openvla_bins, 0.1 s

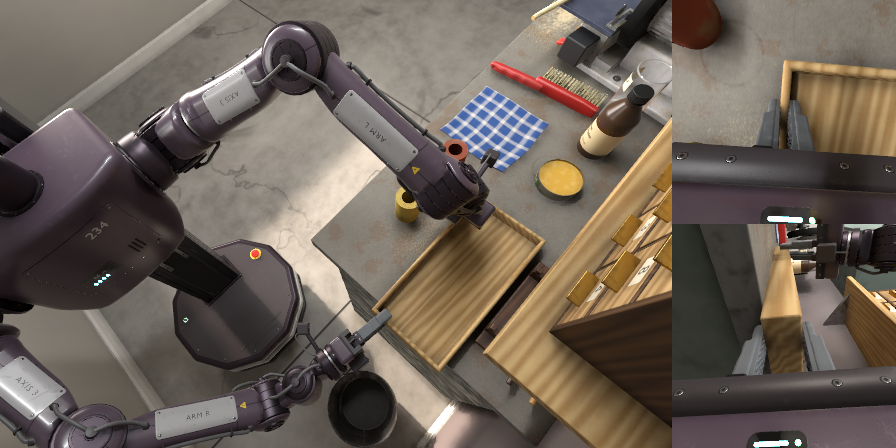R 99 191 738, 79 -59 16, -11 -39 -91, 34. L 283 -30 798, 34 13 93, 71 61 -35, 7. Camera 778, -11 -39 -91

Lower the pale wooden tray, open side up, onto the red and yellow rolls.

128 127 126 128 128 128 57 128 127 126 128 128 128 3
